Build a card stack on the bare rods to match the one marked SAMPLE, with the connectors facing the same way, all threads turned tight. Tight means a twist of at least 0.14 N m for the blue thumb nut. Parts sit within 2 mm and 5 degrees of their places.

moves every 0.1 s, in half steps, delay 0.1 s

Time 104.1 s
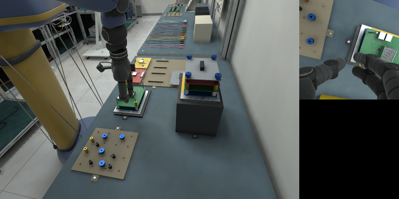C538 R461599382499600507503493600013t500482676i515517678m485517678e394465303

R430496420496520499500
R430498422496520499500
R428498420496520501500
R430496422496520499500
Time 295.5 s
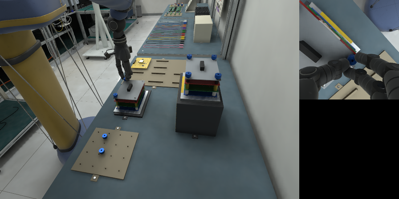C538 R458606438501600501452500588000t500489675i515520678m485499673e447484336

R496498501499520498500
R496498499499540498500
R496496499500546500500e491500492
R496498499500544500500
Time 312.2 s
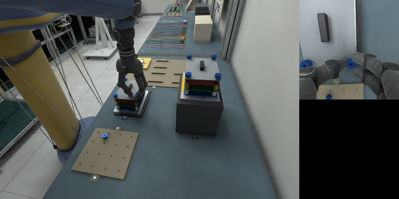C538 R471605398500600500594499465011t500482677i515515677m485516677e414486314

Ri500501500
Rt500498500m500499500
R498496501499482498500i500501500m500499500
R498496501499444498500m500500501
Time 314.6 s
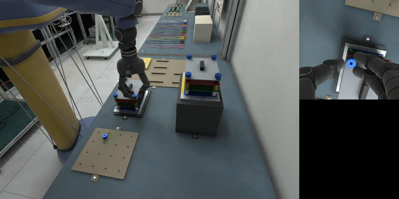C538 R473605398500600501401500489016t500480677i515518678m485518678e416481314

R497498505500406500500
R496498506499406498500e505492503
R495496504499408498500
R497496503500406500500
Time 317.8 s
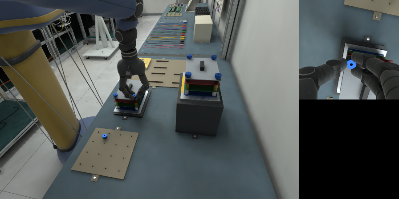C538 R473606397500600501404500527006t500486676i515513678m485515678e415482314

R496496501500594500500
R496496501500596500500e492500496
R496498501500596500500
R497496503500594500500
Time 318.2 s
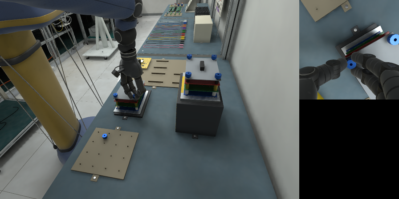C538 R472606397501600501445500584005t500485677i515513678m485514678e414482313

R497496503500594500500
R497498503500592500500e495500497
R497496503499594498500
R497496505499596498500
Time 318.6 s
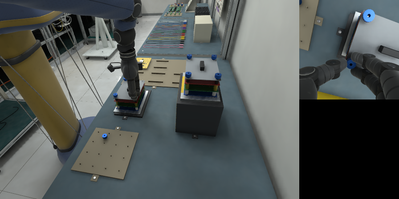C538 R471606397501600500513499599006t500485677i515513678m485514678e413483313

R497496505500596500500
R497496505500594500500
R497496505500594500500e497502499
R497496505500594500500
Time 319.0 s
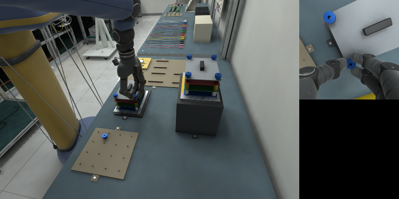C538 R471606397501600500575499566006t500485677i515512678m485514678e413484313

R497496505500594500500
R497496505500594500500t500507497i500496498m500496498e497502499
R499496504500594500500t500502499i500499499m500499499
R500496506500596500500t500499500i500501500m500501500
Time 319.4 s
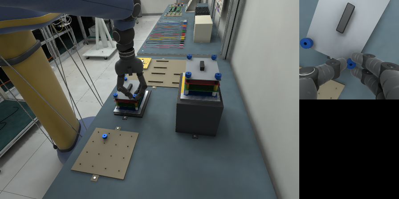C538 R471606398501600500600499500006t500484677i515513678m485514678e414485313

R499496504499578498500t500498500i500502500m500502500
R499496504499540498500t500497500i500503500m500503500
Rt500497500i500504500m500503500
hold
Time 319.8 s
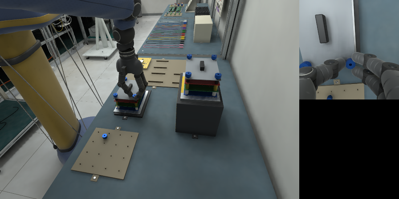C538 R471606398501600500594499465013t500481677i515515678m485517678e414486314

Ri500503500
R498498501500482500500
R497496499500444500500e497490497
R496494499500416500500
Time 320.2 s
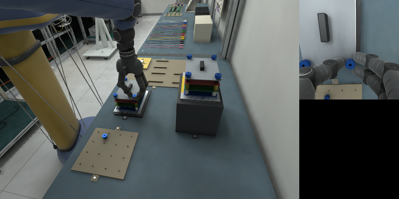C538 R471606398501600500599499484016t500480677i515518678m485518678e414485313

R497494499500406500500
R497496499500406500500
R500496500500406500500e497492497
R500496500500406500500
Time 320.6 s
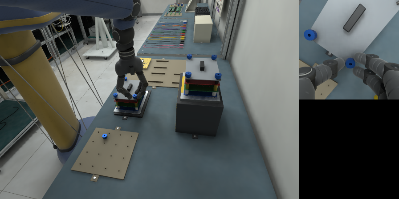C538 R471605397501600500586499552016t500480677i515518678m485518678e413484313

R500496500500404500500
R500496500500406500500
R500496500499406498500e500492500
R500498500499406498500
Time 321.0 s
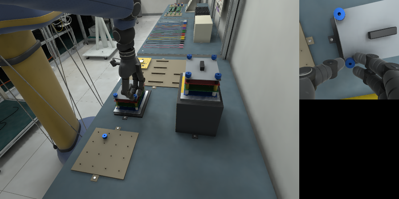C538 R471605397501600501530499596016t500480677i515518678m485518678e413483313

R501496502500406500500
R501496502498406501500
R503496501499406498500
R501498504500406500500e502494499
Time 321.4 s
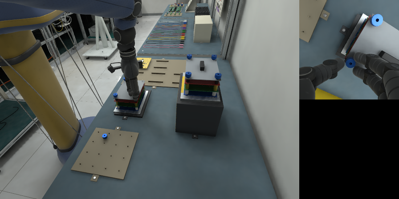C538 R472605397501600501459500591016t500480677i515518678m485518678e413483313

R499498504500406500500
R500496506499406498500
R499498504500406500500
R499496504498404501500e507494502
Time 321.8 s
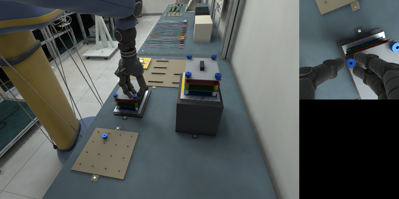C538 R473605397501600501410500543016t500480677i515518678m485518678e415482313

R497496505500404500500
R497496505500404500500
R497498503499406498500
R497498505499406498500e502494499
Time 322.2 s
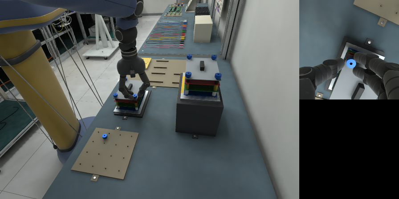C538 R473605398500600501404501472016t500480677i515518678m485518678e416481314

R496498506500406500500
R497496505500406500500
R497496503500404500500
R495496504500406500500e502490499
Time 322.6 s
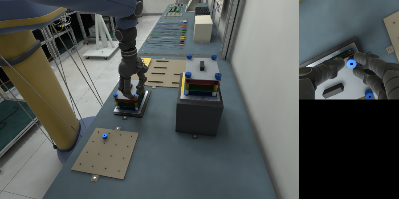C538 R472605398500600500446500416016t500480677i515518678m485518678e417480314

R494496502500406500500
R494498502499406498500
R494500502499406498500
R496498501500406500500t500506499i500495500m500495500
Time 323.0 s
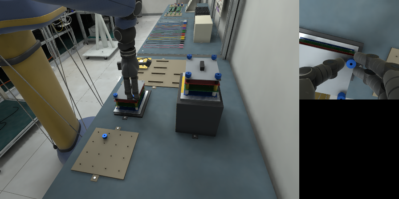C538 R471605399501600500515500401016t500480677i515518678m485518678e417479314

R496498501500406500500
R496498501500410500500t500506500m500495500e500494500
R496498501500442500500t500499500i500495500m500501500
R499498503500480500500t500501499i500498499m500499499
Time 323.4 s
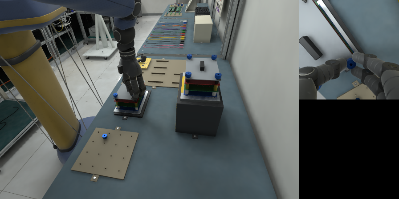C538 R471606398501600500568499427008t500484677i515514678m485515678e417478314

Rt500505498i500497499m500497499
Rm500495498
R497498503500504500500t500505498i500497499
R499498503500536500500t500505498
